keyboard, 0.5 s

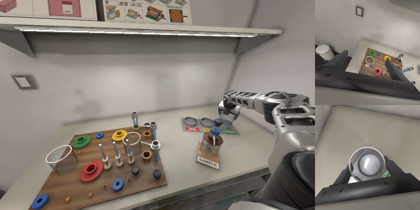R 493 420 614, 38 85 36, 69 0 -73, 87. L -433 61 114, -31 54 78, 93 -1 38, 110. Base. Head -34 29. Camera 1370, 0 48 88, 100 0 0

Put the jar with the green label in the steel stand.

R> f3 z16
